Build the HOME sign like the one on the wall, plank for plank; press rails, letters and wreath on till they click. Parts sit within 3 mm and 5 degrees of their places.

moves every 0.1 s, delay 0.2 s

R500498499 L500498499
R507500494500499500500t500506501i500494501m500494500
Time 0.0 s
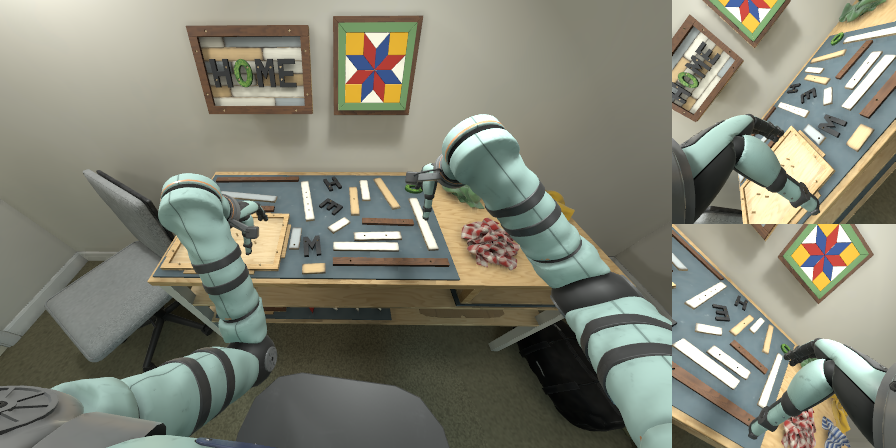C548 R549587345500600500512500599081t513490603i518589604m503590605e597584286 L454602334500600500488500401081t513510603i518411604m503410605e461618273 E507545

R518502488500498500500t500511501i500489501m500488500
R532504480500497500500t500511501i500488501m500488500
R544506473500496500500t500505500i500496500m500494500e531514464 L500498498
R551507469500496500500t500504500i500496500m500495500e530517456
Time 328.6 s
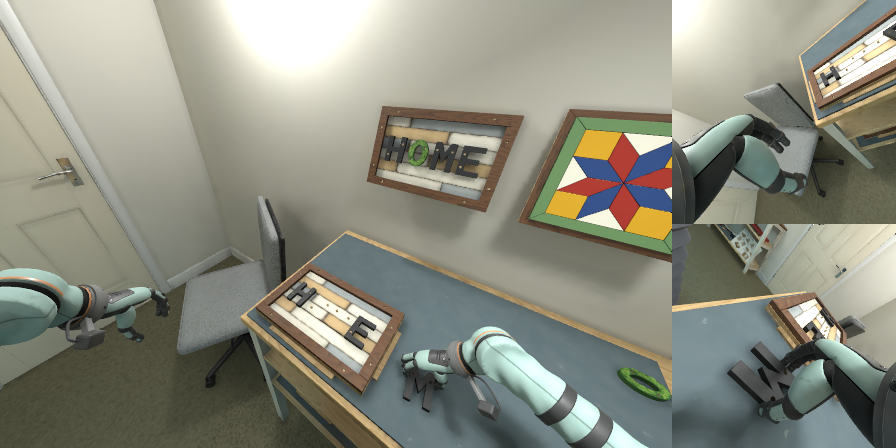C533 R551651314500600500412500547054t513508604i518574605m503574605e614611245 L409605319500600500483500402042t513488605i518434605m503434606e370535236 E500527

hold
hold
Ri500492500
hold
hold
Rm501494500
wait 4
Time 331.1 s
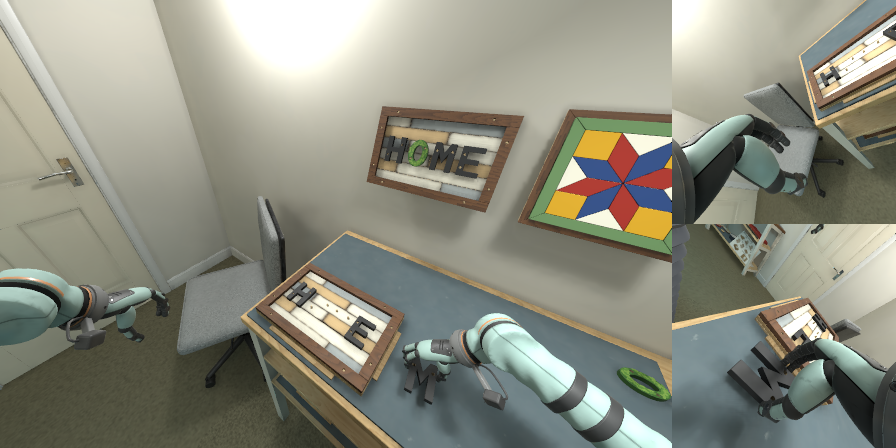C533 R550642316500600500412500547053t513508604i518573605m504574606e615607250 L409605319500600500483500402042t513488605i518434605m503434606e370535236 E500527

R458495538501504500500e461507542
R457494538501504500500e457505539
R456494538501504500500
R456495538501504500500
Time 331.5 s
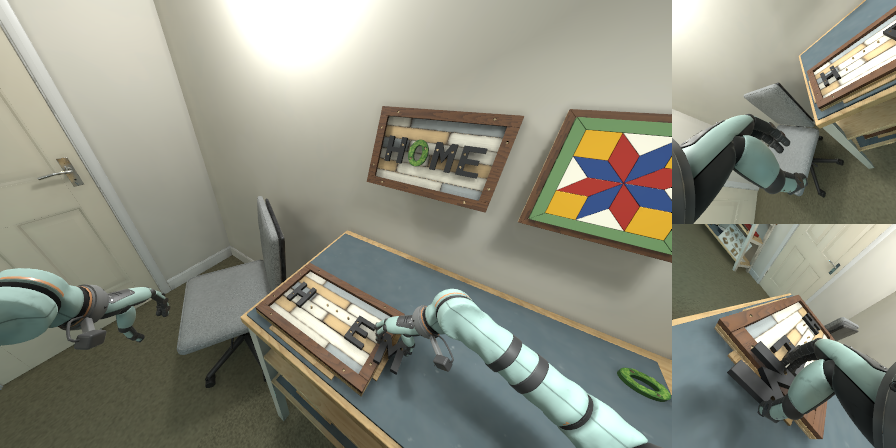C533 R534641330500600499414500552053t513508604i518573605m504574606e602610266 L409605319500600500483500402042t513488605i518434605m503434606e370535236 E500527

R459497536501504500500
R463499533501503501500
R472502525501502501500
R482504516
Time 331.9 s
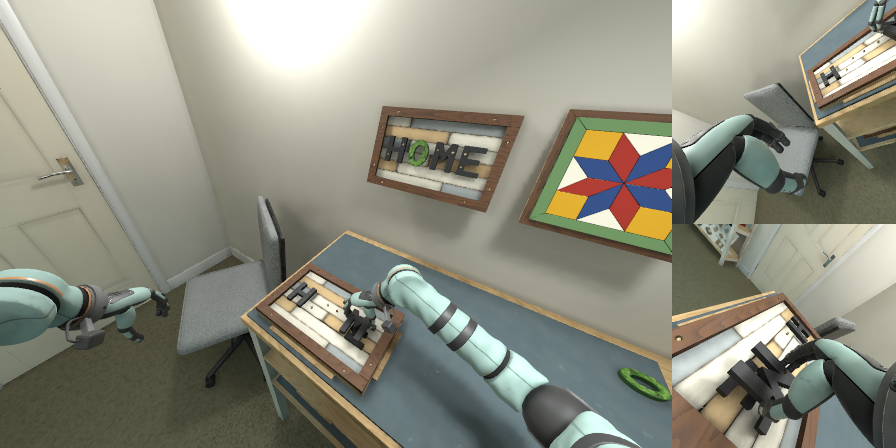C533 R515639347500600499417501556053t513508604i518573605m504574606e582608283 L409605319500600500483500402042t513488605i518434605m503434606e370534236 E500527

R492503507
R499500501
hold
hold
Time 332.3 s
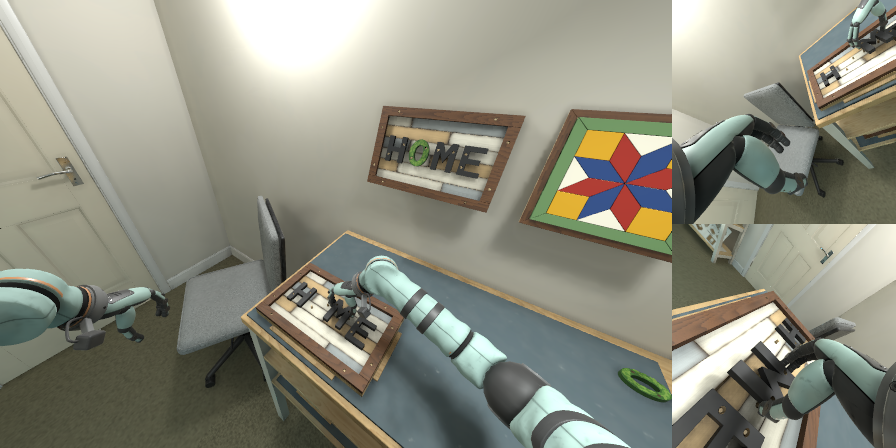C533 R506641355500600499418500558053t513508604i518573605m504574606e572605288 L409605319500600500483500402042t513488605i518434605m503434606e370534235 E500527

R501502500
R502505501501501500500
R502505500
R501504499
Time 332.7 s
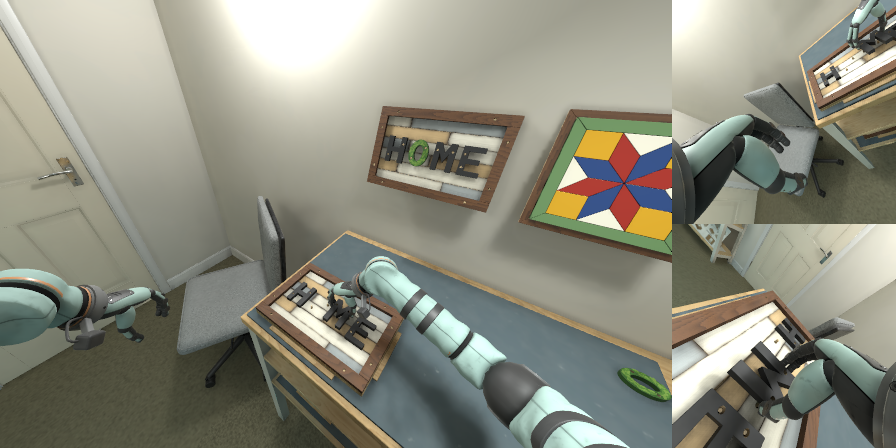C533 R505642356500600500418500558053t513508604i518573605m504574606e572605288 L409605319500600500483500402042t513488605i518434605m503434606e370534236 E500527

R501503499
R501502499
R501502499
R501502499
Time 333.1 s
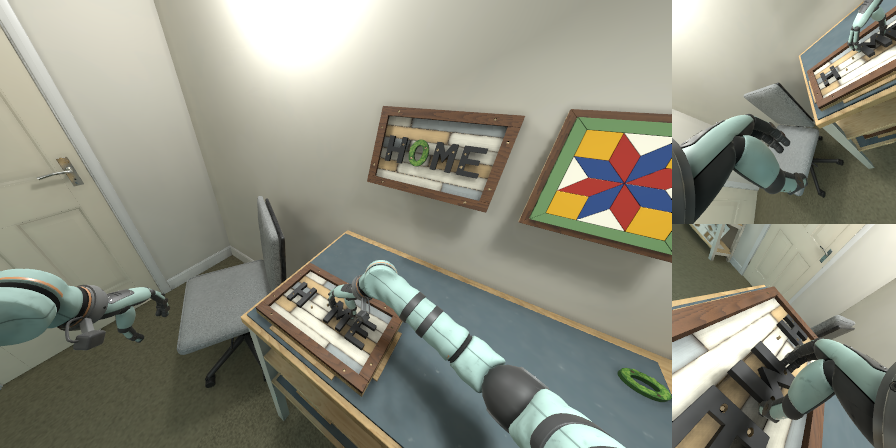C533 R506644356500600500419500558053t513508604i518573605m504574606e571606287 L409605319500600500483500402042t513488605i518434605m503434606e370534236 E500527

R501501499
hold
hold
R501501499t500508500i500496500m500497500
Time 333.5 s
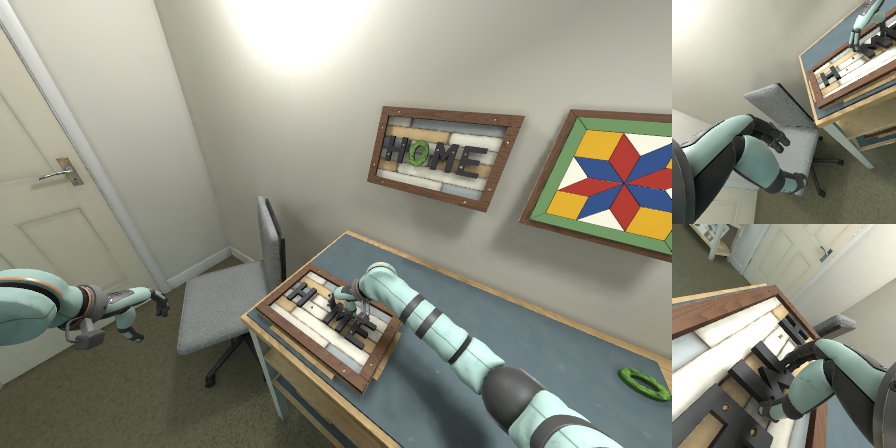C533 R506646356500600500419499559053t513508604i518573605m504574606e571607287 L409605319500600500483500402042t513488605i518434605m503434606e370534236 E500527

R501502499t501527495i499483498m500491498
R501502499t503543486i499472495m500484497
R501502499t504549482i499467493m500482496
R501503499t504548481i499467492m500482496
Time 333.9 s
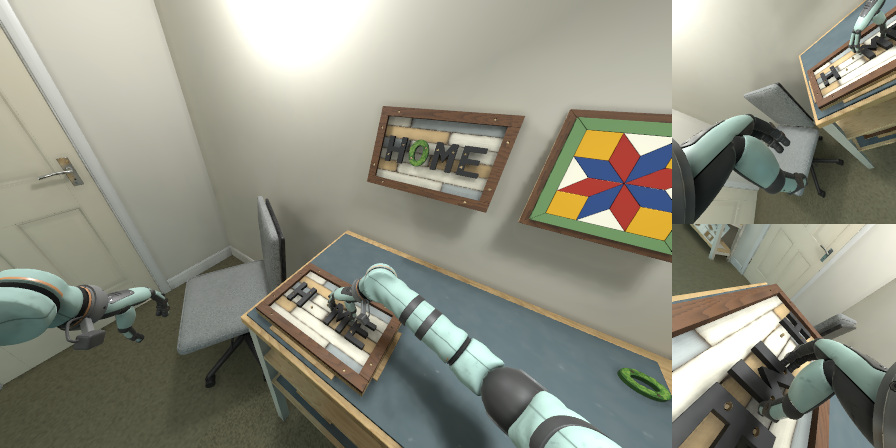C533 R506647356500600500419500558052t513508604i518573605m504573605e571607287 L409605319500600500483500402042t513488605i518434605m503434606e370534236 E500527

R501505500m500481496
R501507500
R501509500
R502510500
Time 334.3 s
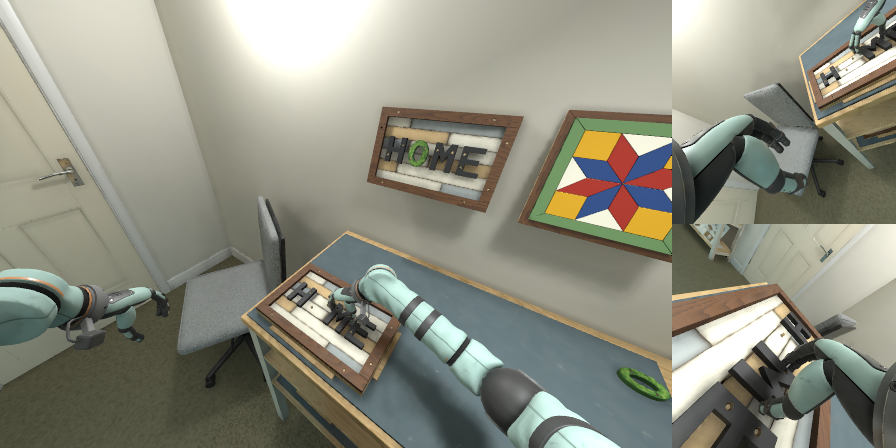C533 R506648357499600501419499558051t513509604i517572605m503573605e571607287 L409605319500600501483500402042t513488605i518434605m503434606e370535237 E500527

R502511500
R502511500
hold
R502506500
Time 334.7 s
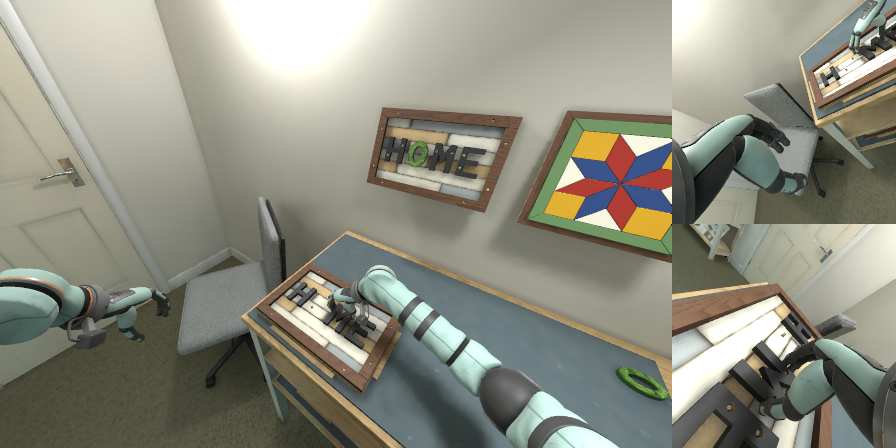C533 R505648357499600501419499558051t513508604i517572605m503572605e570607288 L409605320500600501483500402042t513488605i518434605m503434606e370535238 E500527

R502502500
R502499500
R502497500
R502496499
R502496499
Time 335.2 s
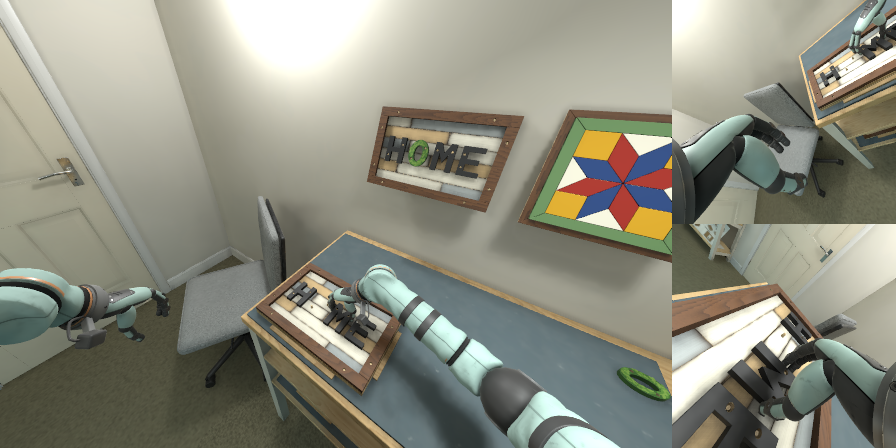C533 R505647357499600501419499558051t513508604i517572605m503572605e571607287 L409605319500600500483500402042t513488605i518434605m503434606e370535236 E500527

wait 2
R502497500t502527495i500483499m500491499
R502498500t500499500i500499500m500499500
Ri500501500m500501500
Rt500498500i500501500m500501500
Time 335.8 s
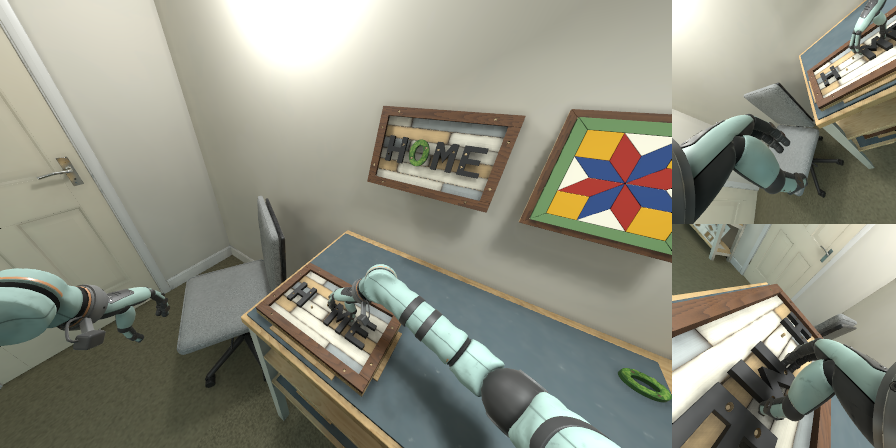C533 R506647356499600501419499558052t513508604i517572605m503572605e571607286 L409605319500600500483500402042t513488605i518434605m503434606e370534235 E500527

Rt500499500i499501500m500502500
R501496499t500498500i499502500m500502500
R501489499t500492499i500508500m500508500
R501481498i500510500m500509500
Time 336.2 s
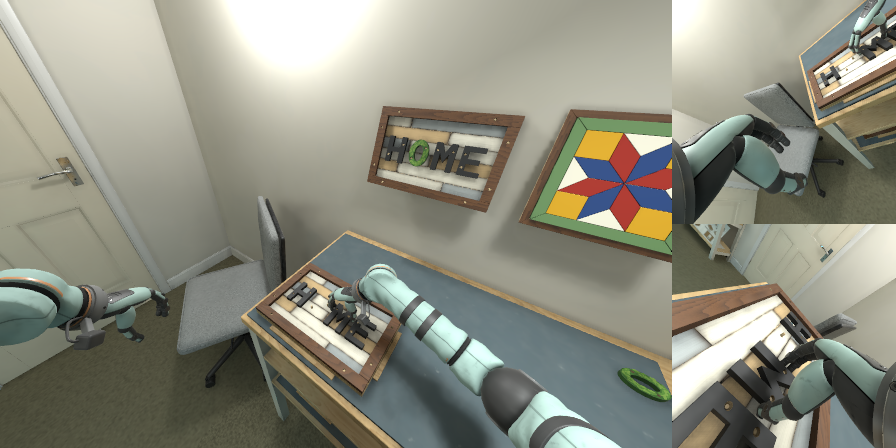C533 R506647356500600501419499558057t513505604i518575605m503575605e571607287 L409605319500600500483500402042t513488605i518434605m503434606e370534236 E500527

R501479498t500496500i501506500m500505500
R501482499i501499500m501500500
R501489499t499502501i500495500m500497500
Ri500495500m500496500
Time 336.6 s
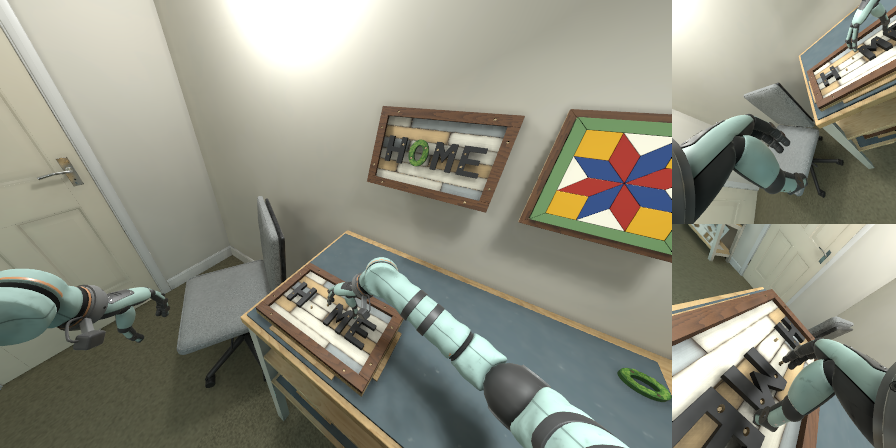C533 R506641356500600501419499558073t513498604i517584605m503583605e572605288 L409605319500600500483500402042t513488605i518434605m503434606e370534236 E500527

hold
hold
B500499500
B497493500
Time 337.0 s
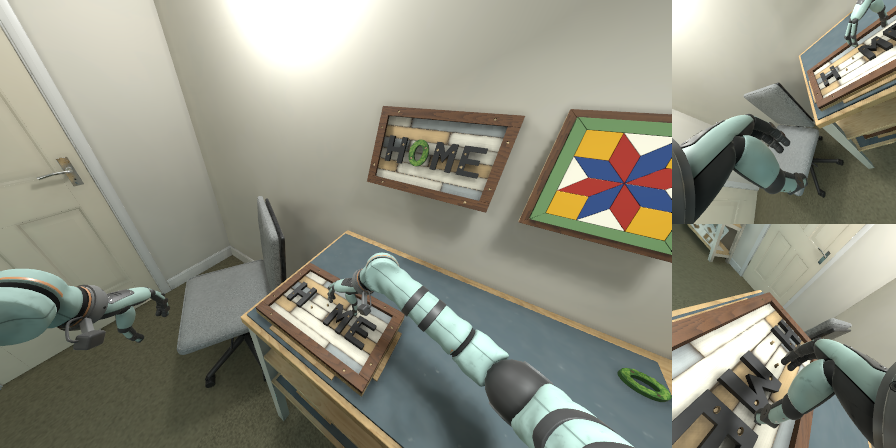C533 R506638356500600501419500559066t513500605i518578605m503579605e573604288 L409605319500600500483500402042t513488605i518434605m503434606e370534236 E500527

B492482500
B486469499
R506497497 B482458499
B479451499
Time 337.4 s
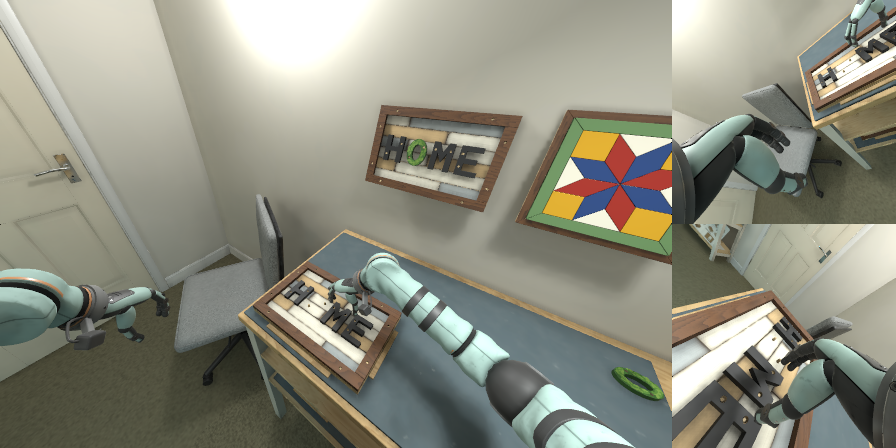C533 R507639355500600500419500559065t512500605i518578605m503579605e574604288 L410606318500600500483500402042t513488605i518434605m503434606e371534235 E500527

B477447498
B476447498
B478451499
B482458499
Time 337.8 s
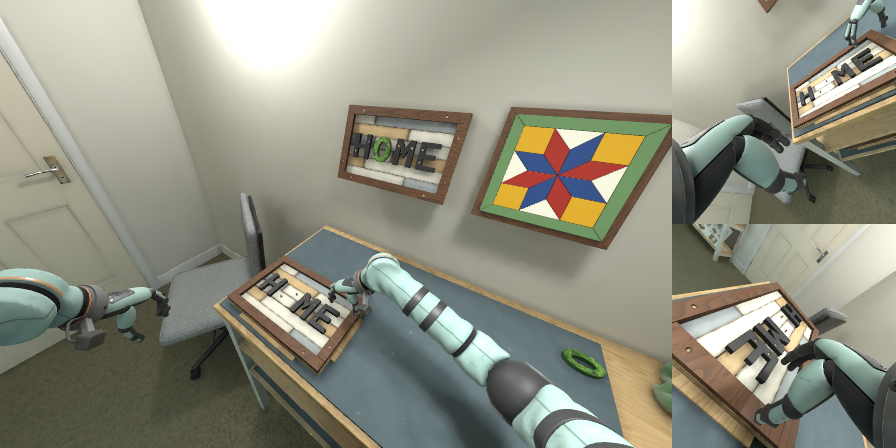C533 R506638356499600501419499559065t512500605i518578605m503579605e569604290 L409604319499600501483500402042t513488605i518434605m503434606e366534237 E500527

B486467499
B491479499
B496491500
hold
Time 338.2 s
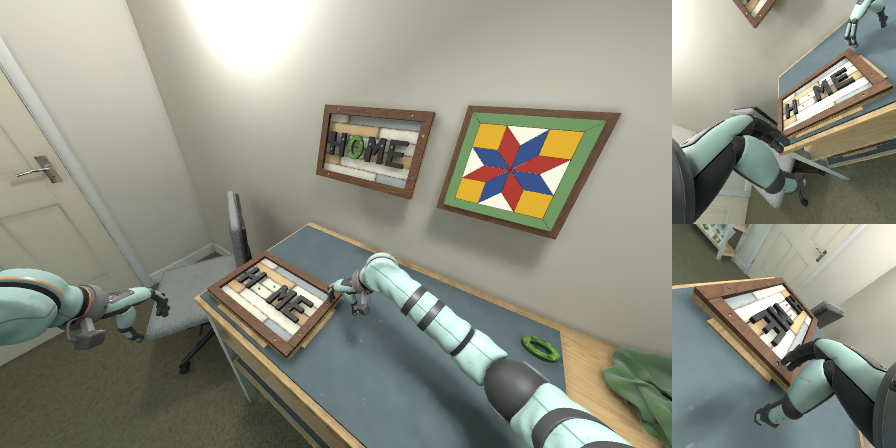C533 R505638357499600501419499559065t512500605i518578605m503579605e569604290 L408604319499600500483500402042t513488605i518434605m503434606e367535237 E500527

hold
hold
hold
hold
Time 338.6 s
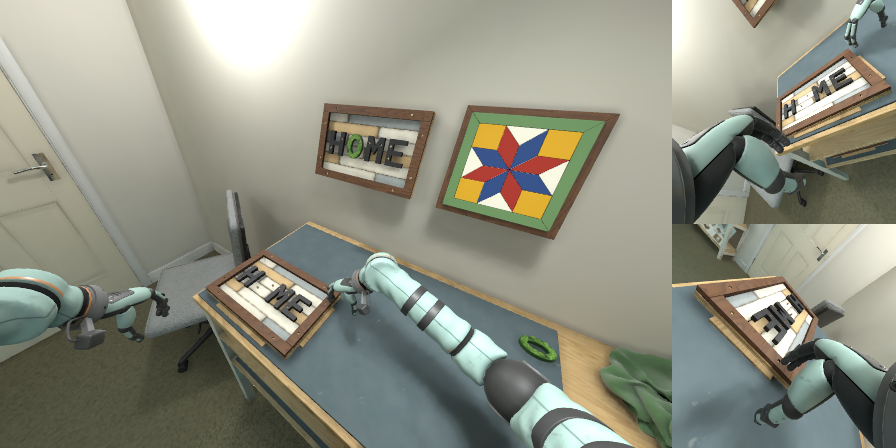C533 R506639356500600500419500558065t512500605i518578605m503579605e573604288 L409605319500600500483500402042t513488605i518434605m503434606e371534235 E500527

hold
hold
hold
hold
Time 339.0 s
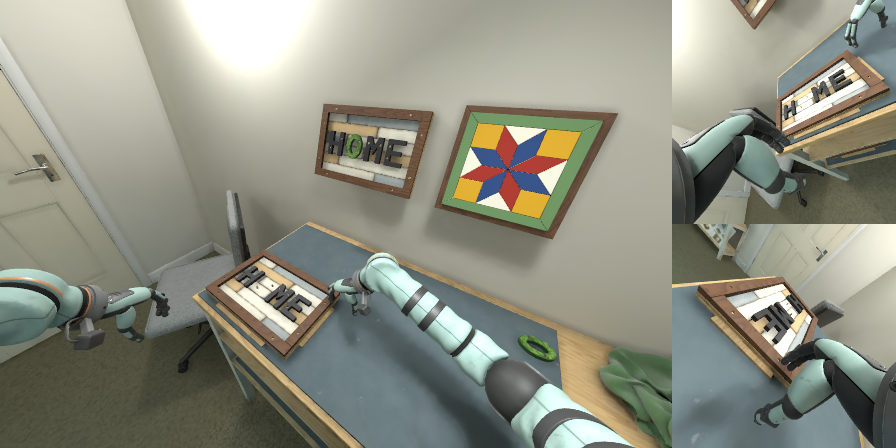C533 R506638356500600501419499559065t512500605i518578605m503579605e572604289 L409605319499600500483500402042t513488605i518434605m503434606e370534236 E500527

R514498497t500497500i500504500m500503500
R530498494t500491499i500509500m500509500
R545499491t500490499i500510499m500511500
R555499489500501500500
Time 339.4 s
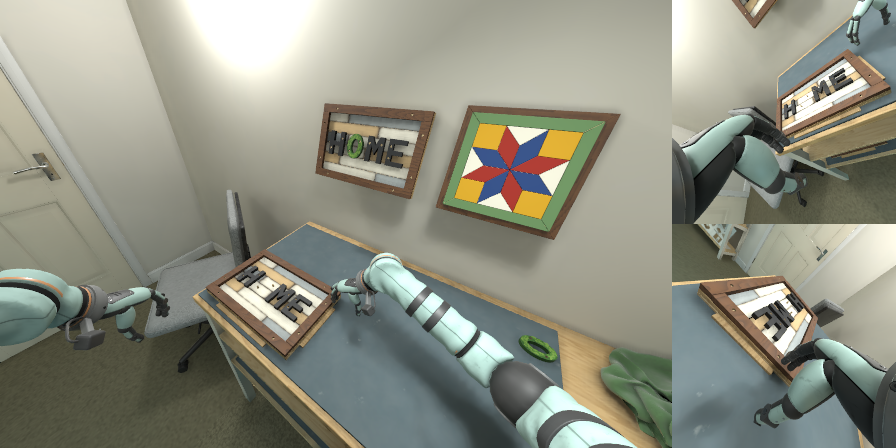C533 R510638355500600501419499559069t512499605i518580605m503580605e575604288 L409605319500600500483500402042t513488605i518434605m503434606e371534235 E500527

R559498489
R560498489
R561499489t500499500
R561499489499501500500e533496476
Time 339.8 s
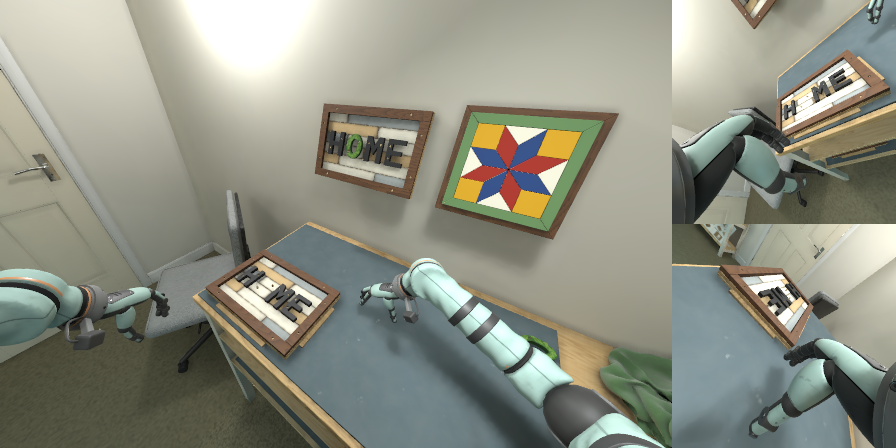C533 R533638351500600501419499559081t512490603i518589604m503590605e591606280 L409605319500600500483500402042t513488605i518434605m503434606e370534236 E500527

R561499488e529495476
R561499488e527493477
R561499489
R560499489500501499500
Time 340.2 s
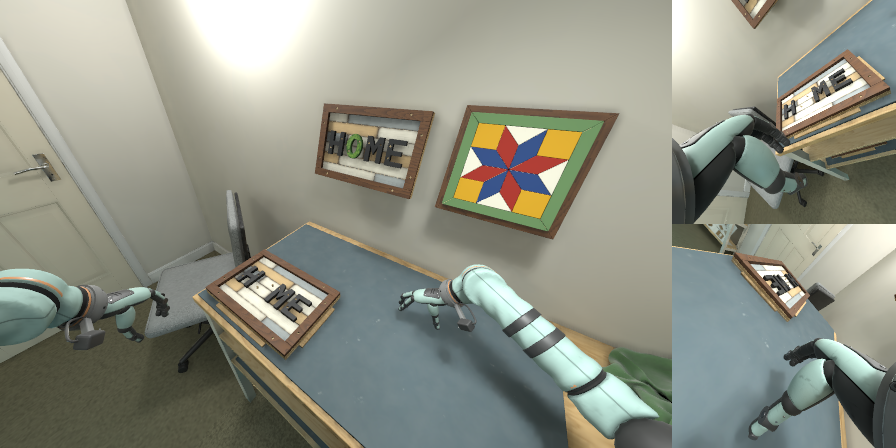C533 R561638347499600501420499560081t512489603i518589604m503590605e607604269 L409605319500600500483500402042t513488605i518434605m503434606e370535236 E500527

R560499489
R560499489499501500500
R560499489
R559498489500501499500
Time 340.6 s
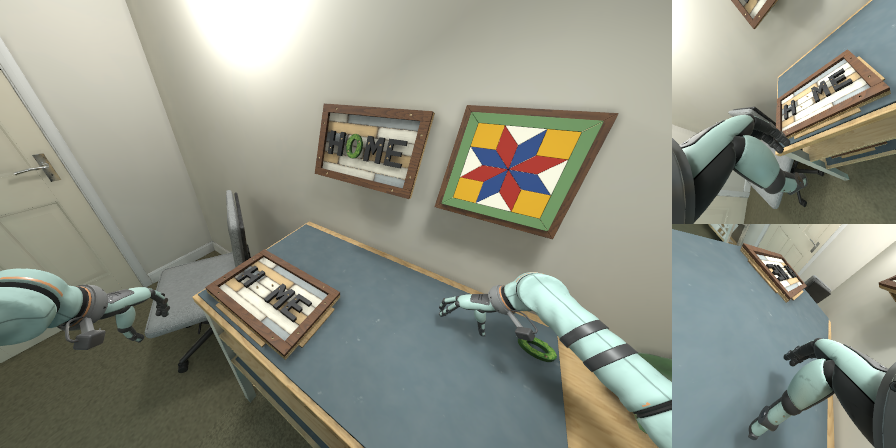C533 R588638342500600501421499561081t512489603i518589604m503590605e617599259 L409605319500600500483500402042t513488605i518434605m503434606e370534236 E500527

R559498488
R559500488
R555504490
R548508491
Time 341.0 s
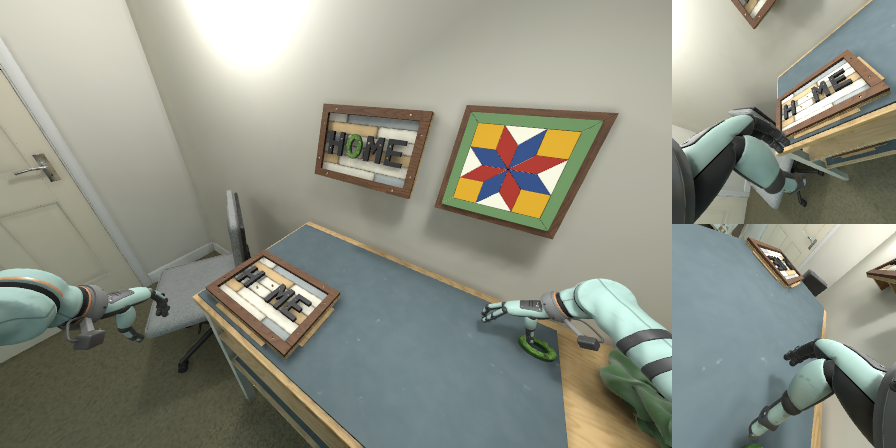C533 R614638337500600500421499562081t512489603i518589604m503590605e623594254 L409605319500600500483500402042t513488605i518434605m503434606e370535236 E500527

R535511493499501499500
R522512496
R510507498
hold
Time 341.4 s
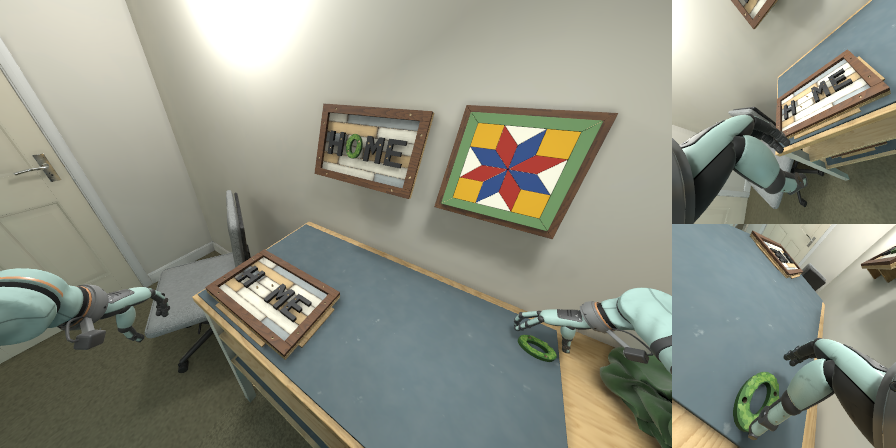C533 R633643334499600500422500562081t512489603i518589604m503590605e623592256 L409605319499600500483500402042t513488605i518434605m503434606e370534236 E500527

hold
hold
hold
hold
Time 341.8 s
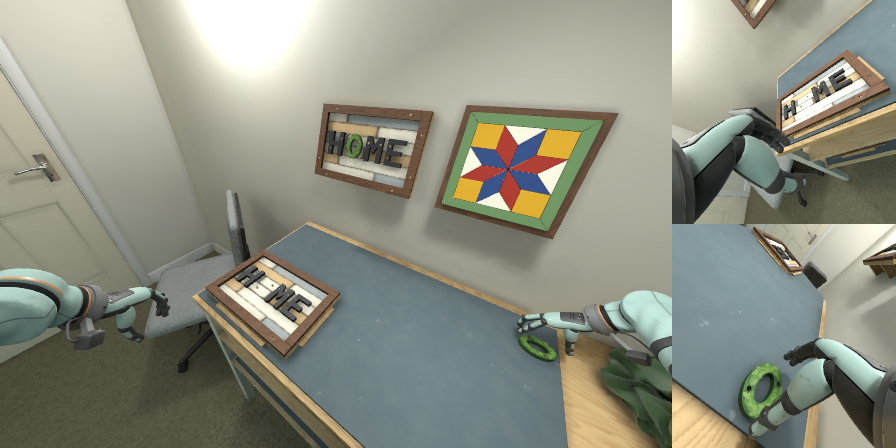C533 R635644334500600500422500562081t512489603i518589604m503590605e622592258 L409605319500600500483500402042t513488605i518434605m503434606e370535236 E500527

R498499499
hold
R499498499
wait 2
R500501499
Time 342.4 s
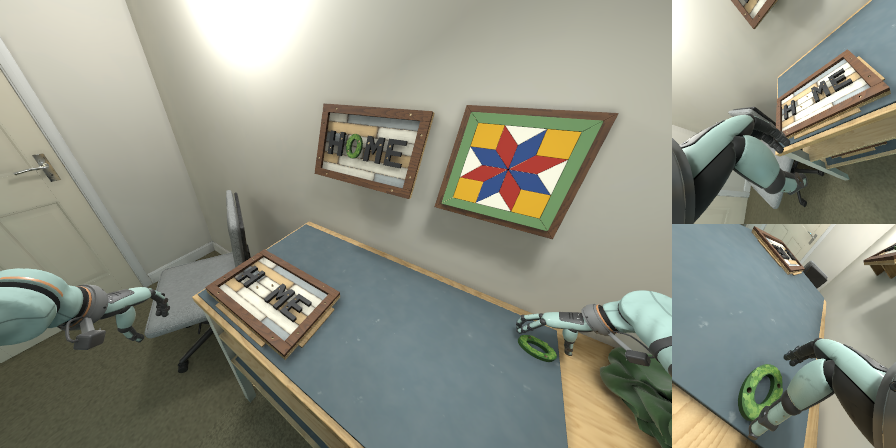C533 R635644334500600500422500562081t512489603i518589604m503590605e622592258 L409605319500600500483500402042t513488605i518434605m503434606e370534236 E500527

R499505499
R499506499501500500500
R499506499
R500507499
R500507499
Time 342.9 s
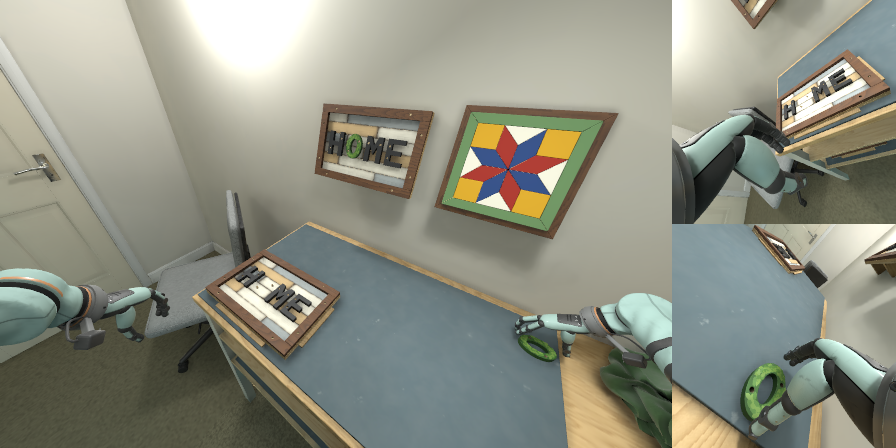C533 R634646334500600500422500562081t512489603i518589604m503590605e622593258 L409605319500600500483500402042t513488605i518434605m503434606e370534236 E500527

R499505499
R499503499
R500501499
hold
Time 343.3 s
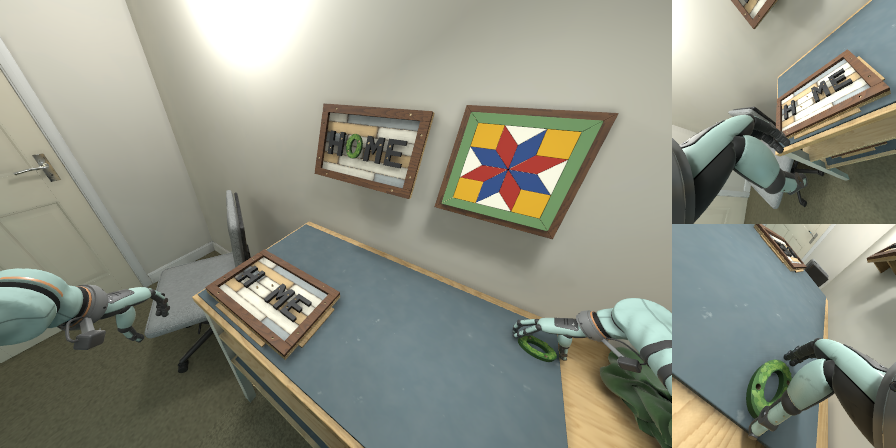C533 R634650334500600500422500562081t512489603i518589604m503590605e621594259 L409605319500600500483500402042t513488605i518434605m503434606e370534236 E500527

hold
Rt500504501i500497501m500497500
R500499499t500506501i500495501m500495500
Rt500506501
R499499499i500496500m500495500
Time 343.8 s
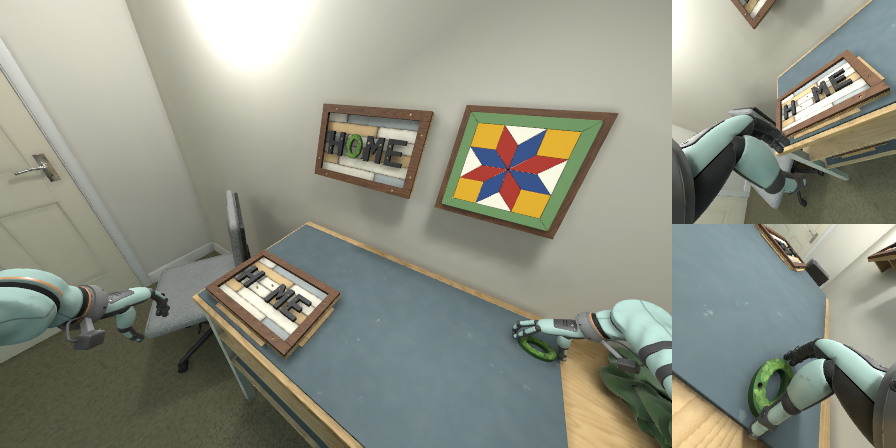C533 R634651334500600500422500562081t512490603i518588605m503589605e620594259 L409605319500600500483500402042t513488605i518434605m503434606e370534236 E500527

Rt501498500i500501500m500495500
Rm500495500
Rm500495500
Rt500499500m500495500
